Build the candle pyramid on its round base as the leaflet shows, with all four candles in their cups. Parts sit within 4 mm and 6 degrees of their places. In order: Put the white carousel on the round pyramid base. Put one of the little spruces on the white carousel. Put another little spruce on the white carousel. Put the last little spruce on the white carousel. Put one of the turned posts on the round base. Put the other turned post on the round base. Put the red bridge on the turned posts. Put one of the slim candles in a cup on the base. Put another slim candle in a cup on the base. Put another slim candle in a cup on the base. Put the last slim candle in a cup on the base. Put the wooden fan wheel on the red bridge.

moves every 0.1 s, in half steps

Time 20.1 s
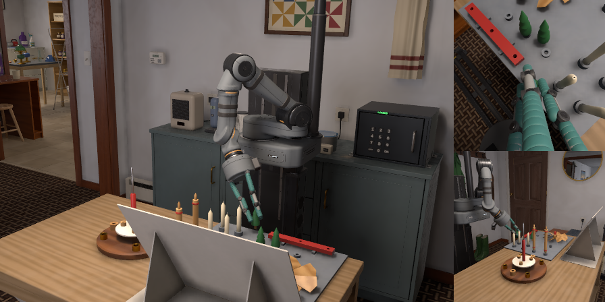C516 R527650596532576443444467424027e515536643

R457438537
R433442544498498497500
R419450543
R407458532499500498500
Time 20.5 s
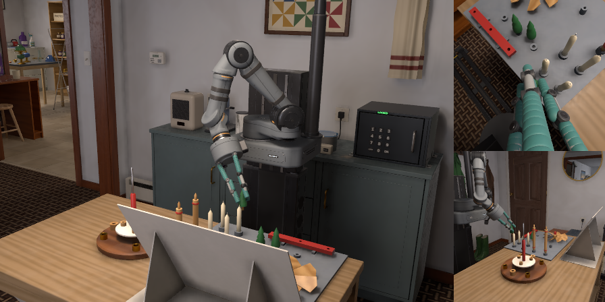C516 R517639604532575443444467424027e512527650

R399464518500502500500
R395470504502506499500e464502503
R392476494503510501500
R392480487501512502500
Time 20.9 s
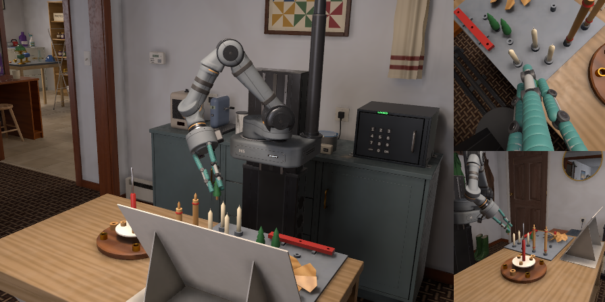C516 R492631607530576443441468426027e504526651

R391482485501512502500
R390486484501512502500
R392488483501512502500
R392492483501512502500
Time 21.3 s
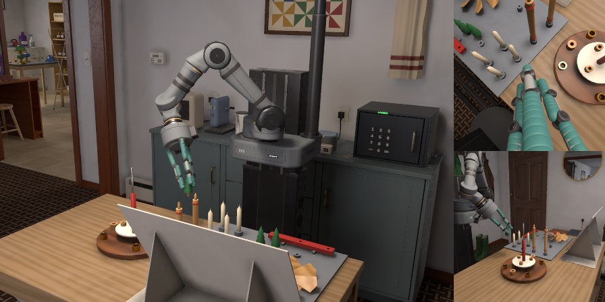C516 R469627603525577442435469430027e493529649

R392494483499512503500
R391496481499508503500
R391498481499506503500
R392502478
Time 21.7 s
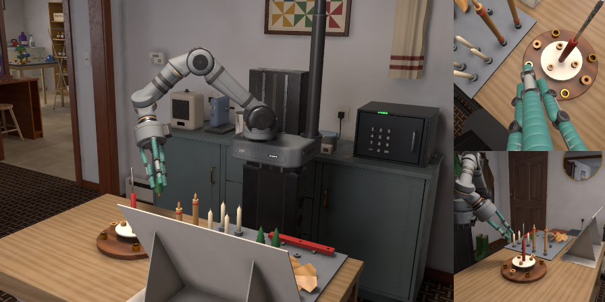C516 R446626600522578442432469434027e478535647

R396506473e428546492
R403514466e432556487
R416522457
R445532446499502503500
